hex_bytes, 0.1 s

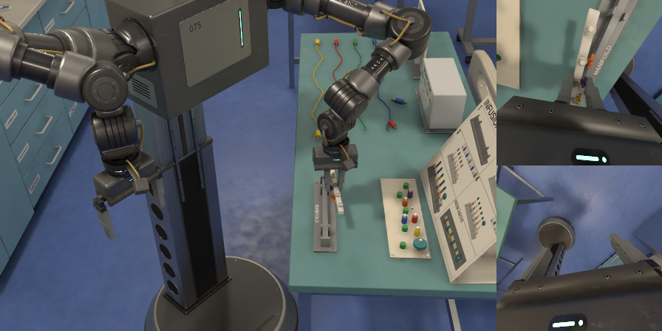R -269 796 873, 0 100 0, -71 0 -71, 110. L 169 1061 1249, 0 100 0, -100 0 -4, 23. Camera 1138, -4 62 79, 100 6 0

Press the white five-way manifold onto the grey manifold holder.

8008008008008008000008A68568287FD800857FF2
